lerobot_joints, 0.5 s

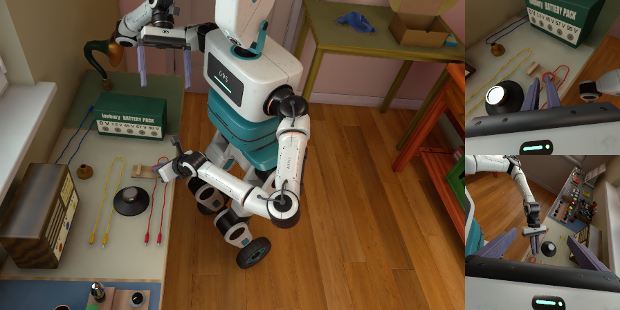R joints 80 40 -29 134 -80 89 13, 333 -40 390, 32 71 -63, 95 -25 20, 128. L joints 69 49 -89 121 -104 39 -8, 397 4 71, 15 -69 -70, -98 -21 0, 15. Torso joints 325. Base. Camera 746 787 1081, -45 -51 -73, -82 56 11
{"right_j1.pos": 80.1, "right_j2.pos": 40.2, "right_j3.pos": -29.4, "right_j4.pos": 134.3, "right_j5.pos": -80.5, "right_j6.pos": 88.7, "right_j7.pos": 13.4, "right_grip.pos": 100, "left_j1.pos": 68.9, "left_j2.pos": 49.1, "left_j3.pos": -89.5, "left_j4.pos": 121.1, "left_j5.pos": -104.4, "left_j6.pos": 39.1, "left_j7.pos": -7.8, "left_grip.pos": 11, "t1.pos": 325.2, "forward.pos": 0.0, "left.pos": 0.0, "turn_left.pos": 0.0}

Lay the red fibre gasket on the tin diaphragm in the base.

{"right_j1.pos": 80.1, "right_j2.pos": 40.2, "right_j3.pos": -29.3, "right_j4.pos": 134.4, "right_j5.pos": -80.5, "right_j6.pos": 88.7, "right_j7.pos": 13.4, "right_grip.pos": 100, "left_j1.pos": 65.1, "left_j2.pos": 41.6, "left_j3.pos": -90.6, "left_j4.pos": 115.1, "left_j5.pos": -111.3, "left_j6.pos": 37.4, "left_j7.pos": -4.4, "left_grip.pos": 11, "t1.pos": 325.2, "forward.pos": -0.1, "left.pos": 0.0, "turn_left.pos": 0.0}
